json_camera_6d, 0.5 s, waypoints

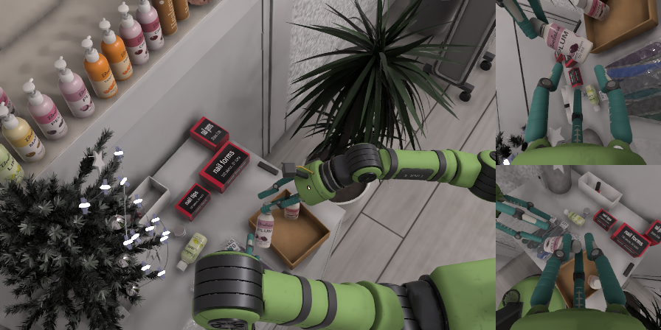R 43 82 1130, -81 38 45, -42 -91 1, 25. L -5 186 1128, 8 -51 86, 69 65 31, 56. Camera 1891, -3 -49 -87
{"right": {"position": [0.043, 0.082, 1.130], "rotation": [-0.412, 0.183, -0.893, -0.418, -0.909, 0.006], "gripper": 0.025}, "left": {"position": [-0.005, 0.186, 1.128], "rotation": [0.718, -0.567, -0.404, 0.691, 0.651, 0.315], "gripper": 0.056}}

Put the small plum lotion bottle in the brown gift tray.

{"right": {"position": [0.065, 0.103, 1.143], "rotation": [-0.309, 0.625, -0.717, -0.534, -0.738, -0.412], "gripper": 0.014}, "left": {"position": [-0.081, 0.193, 1.216], "rotation": [0.836, -0.546, 0.056, 0.546, 0.838, 0.020], "gripper": 0.056}}
